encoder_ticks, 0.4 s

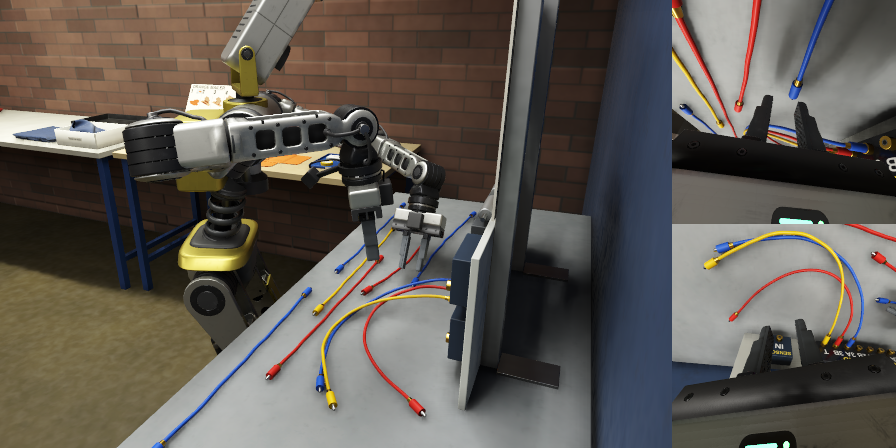R joints 45 108 -36 121 103 -84 20, 312 -430 207, 14 0 -99, 0 100 0, 28. L joints 74 -3 -87 65 97 -67 -53, 417 -167 46, -21 -45 -87, 90 -43 0, 29. Torso joints 426. Base. Camera 264 -1227 569, -1 93 -37, 100 1 -1
2555,3274,1640,3425,3222,1088,2274,28,2887,2012,1063,2782,3152,1280,1445,29,426,0,0,2048

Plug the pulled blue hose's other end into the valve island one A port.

2556,3274,1640,3425,3222,1088,2274,28,2871,1994,1060,2740,3142,1295,1437,29,426,0,0,2048
